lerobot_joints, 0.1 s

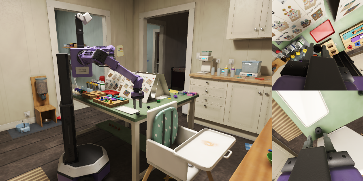R joints 116 77 32 96 -70 -66 -62, 434 -476 71, 1 0 -100, 99 11 1, 40. L joints 154 77 36 126 -39 -111 62, 391 317 316, 0 0 -100, -29 -96 0, 29. Torso joints 834. Base. Camera 3 -1711 504, 31 92 -22, 95 -32 0
{"right_j1.pos": 115.6, "right_j2.pos": 76.7, "right_j3.pos": 32.0, "right_j4.pos": 96.4, "right_j5.pos": -69.6, "right_j6.pos": -66.1, "right_j7.pos": -61.9, "right_grip.pos": 42, "left_j1.pos": 153.9, "left_j2.pos": 77.2, "left_j3.pos": 36.3, "left_j4.pos": 126.1, "left_j5.pos": -38.9, "left_j6.pos": -110.7, "left_j7.pos": 61.8, "left_grip.pos": 31, "t1.pos": 834.0, "forward.pos": 0.0, "left.pos": 0.0, "turn_left.pos": 0.0}

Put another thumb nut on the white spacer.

{"right_j1.pos": 109.7, "right_j2.pos": 71.7, "right_j3.pos": 32.0, "right_j4.pos": 93.0, "right_j5.pos": -69.1, "right_j6.pos": -59.0, "right_j7.pos": -64.0, "right_grip.pos": 42, "left_j1.pos": 153.8, "left_j2.pos": 77.0, "left_j3.pos": 36.3, "left_j4.pos": 126.0, "left_j5.pos": -39.0, "left_j6.pos": -110.6, "left_j7.pos": 61.7, "left_grip.pos": 22, "t1.pos": 834.0, "forward.pos": 0.0, "left.pos": 0.0, "turn_left.pos": 0.0}
